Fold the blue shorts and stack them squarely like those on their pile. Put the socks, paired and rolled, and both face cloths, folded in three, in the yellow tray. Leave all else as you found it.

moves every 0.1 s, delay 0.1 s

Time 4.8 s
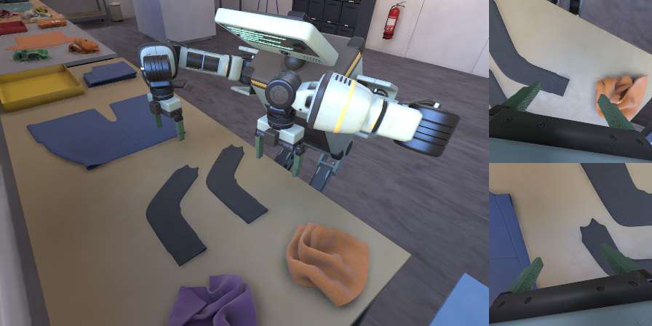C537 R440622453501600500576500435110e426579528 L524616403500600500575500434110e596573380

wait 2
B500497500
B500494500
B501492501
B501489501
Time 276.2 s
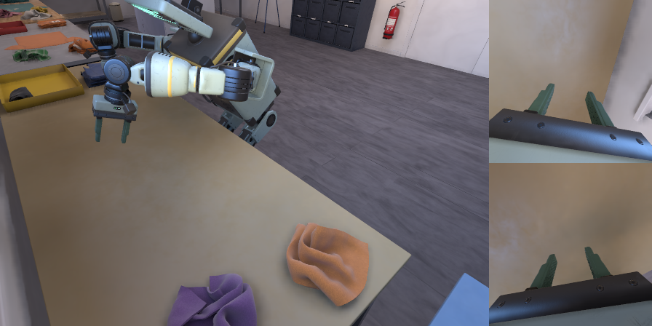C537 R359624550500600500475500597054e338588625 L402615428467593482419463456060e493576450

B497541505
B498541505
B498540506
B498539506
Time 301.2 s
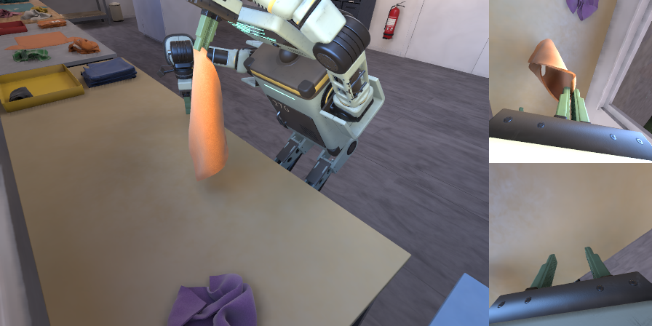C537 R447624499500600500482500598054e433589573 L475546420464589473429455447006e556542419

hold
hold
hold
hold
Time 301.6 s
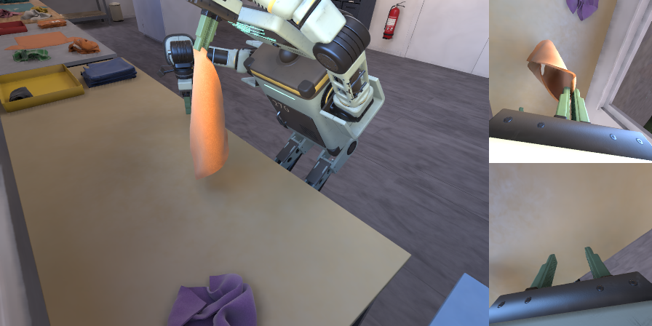C537 R447624499500600500482500598054e433589573 L475546420464589473429455447006e556542419

hold
hold
hold
hold
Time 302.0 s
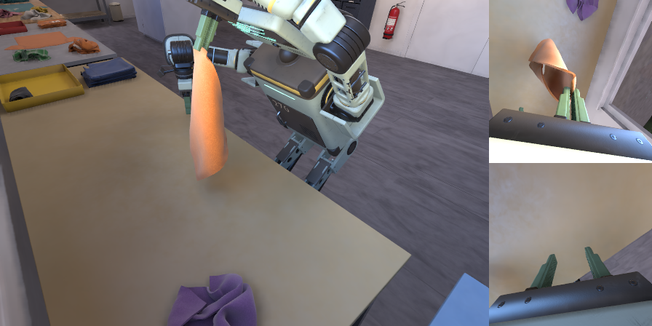C537 R447624499500600500482500598054e433589573 L475546420464589473429455447006e556542419

hold
hold
hold
hold
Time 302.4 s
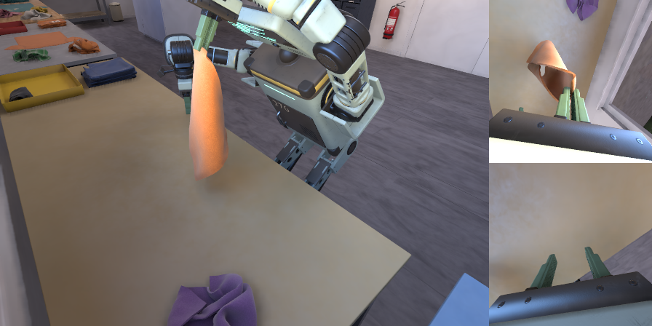C537 R447624499500600500482500598054e433589573 L475546420464589473429455447006e556542419

L500500500497507498500
L500500500494514496500
L500500500492518494500
L500500500491521494500
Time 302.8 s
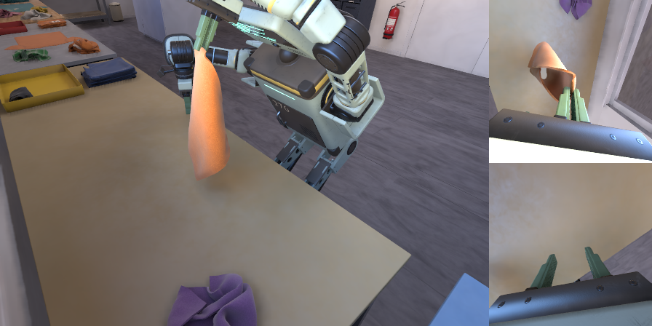C537 R447624499500600500482500598054e433589573 L475546420464589473422455456006e556542419

L500500501490524493500
L500500500490526492500
L500500500489529491500
L500500500487531491500
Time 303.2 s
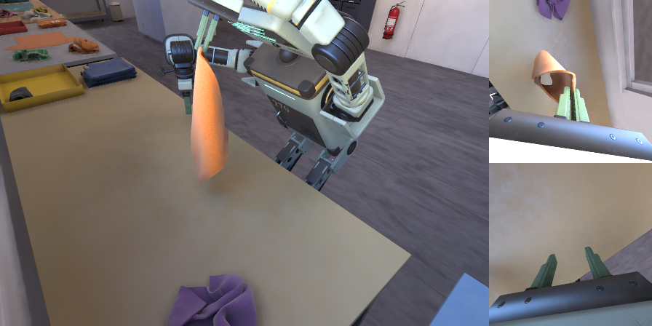C537 R447624499500600500482500598054e433589573 L475546420464589473408462498006e555542419

L500500500486532490500
L500500500486534490500
L500500500485536489500
L500500500484538489500
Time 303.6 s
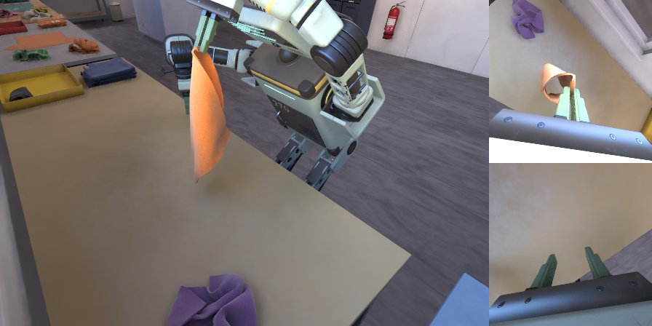C537 R447624499500600500482500598054e433589573 L475546420464589473413478544006e555543419

L500500500484539488500
L500500500484540488500
L500500500484540488500
L500500500483541488500
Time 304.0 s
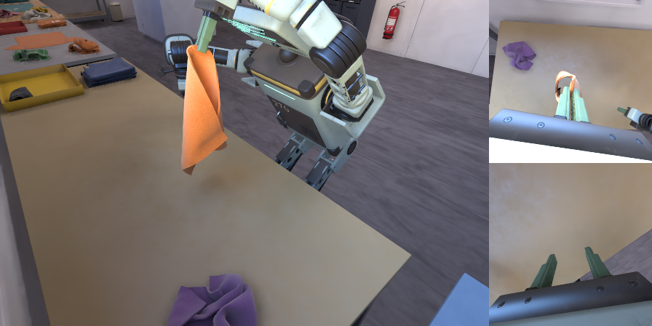C537 R447624499500600500482500598054e433589573 L475546420463589473458510590005e554544418

L500500500483542487500
L500500500482542487500
L500500500482542487500
L500500500483542487500
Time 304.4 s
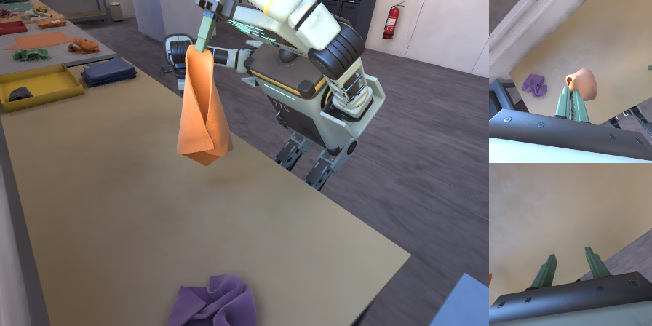C537 R447624499500600500482500598054e433589573 L475546420464589473514534593005e553545418

L500500500483542487500
L500499500483542488500
L500499500483541488500
L500500500484540488500
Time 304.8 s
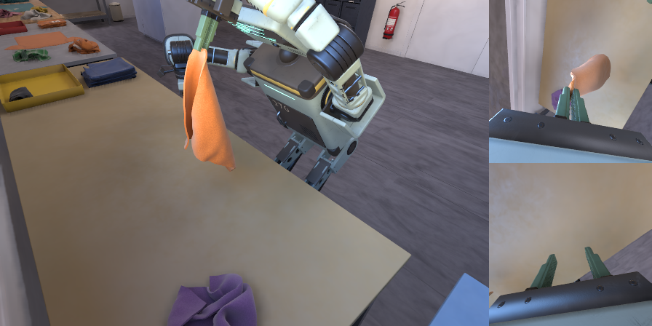C537 R447624499500600500482500598054e433589573 L475546420463589473576546547005e553545418

L500501501484539488500
L500500500484538488500
L500500500485537489500
L500500500486536489500e502498501
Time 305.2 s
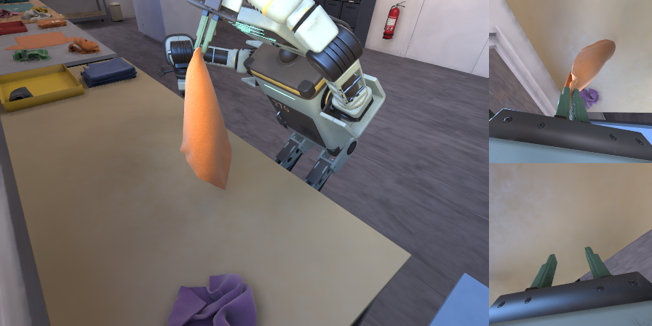C537 R447624499500600500482500598054e433589573 L475546420464589473593534487006e552546418

L500500500486534490500
L500499500487532491500
L500500500487530491500
L500500500488527491500
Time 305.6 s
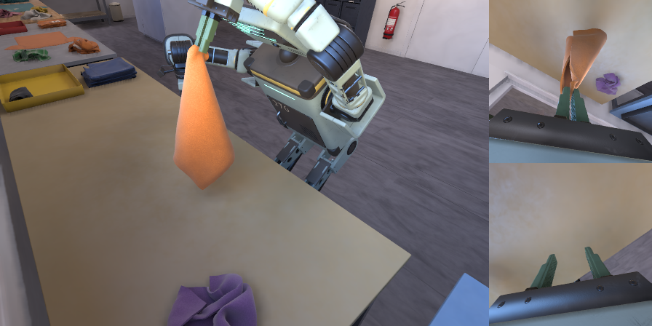C537 R447624499500600500482500598054e433589573 L475546420463589473577513438006e553545418

L500500500490525492500
L500500500491522493500
L500500500492519494500
L500500500493516495500
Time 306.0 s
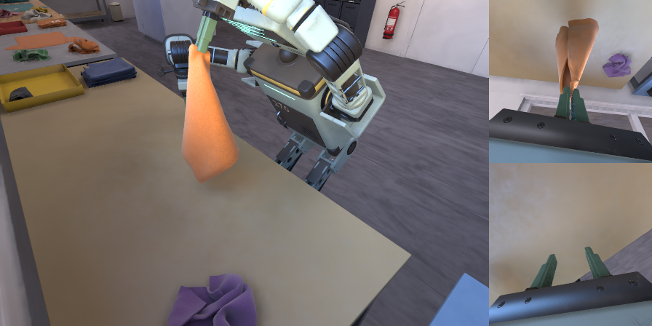C537 R447624499500600500482500598054e433589573 L475546420464589473550494414005e552546418

L500500500496510497500
hold
hold
hold
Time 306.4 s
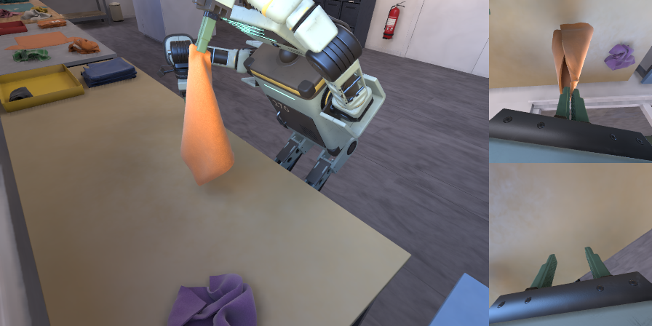C537 R447624499500600500482500598054e433589573 L475546420464589473539488409005e552546418

hold
hold
hold
hold
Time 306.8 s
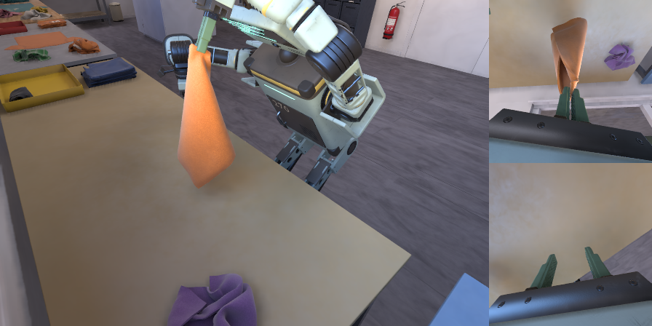C537 R447624499500600500482500598054e433589573 L475546420464589473539488409005e552546418

hold
hold
hold
hold
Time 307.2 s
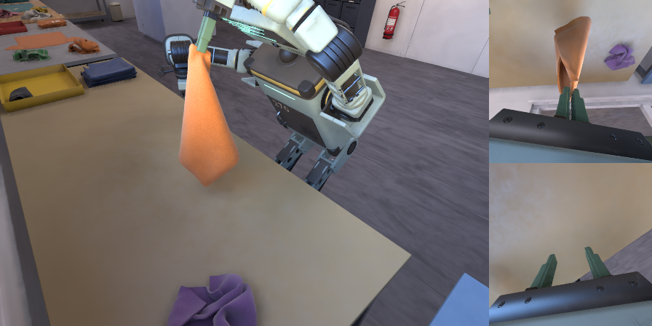C537 R447624499500600500482500598054e433589573 L475546420464589473539488409005e552546418

hold
hold
hold
hold
